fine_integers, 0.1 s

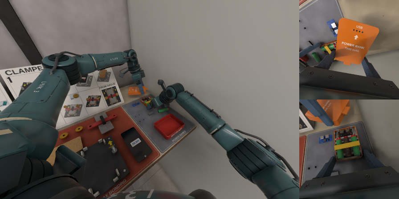R 551 215 16, 30 56 -77, 89 -46 1, 87. L 604 324 75, 14 -25 -96, 87 49 0, 79. Base. Head 25 36. Camera 109 38 396, 74 35 -58, 43 -90 0
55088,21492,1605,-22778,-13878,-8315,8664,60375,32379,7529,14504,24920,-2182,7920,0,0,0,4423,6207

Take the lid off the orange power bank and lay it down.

55225,21671,1708,-22799,-13904,-8315,9417,61717,35374,6641,9772,27292,-1307,6700,-8,-11,-1,4404,6198
